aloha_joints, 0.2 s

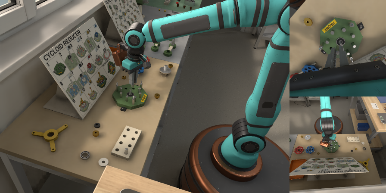R joints -1 2 112 1 66 27, 647 12 823, 0 1 -100, 44 90 1, 11. Camera 461 851 1465, 11 -76 -64, -97 -23 10
[-0.018, 0.035, 1.958, 0.009, 1.149, 0.475, 0.10]

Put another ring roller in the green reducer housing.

[0.040, 0.059, 1.987, 0.000, 1.097, 0.471, 0.00]
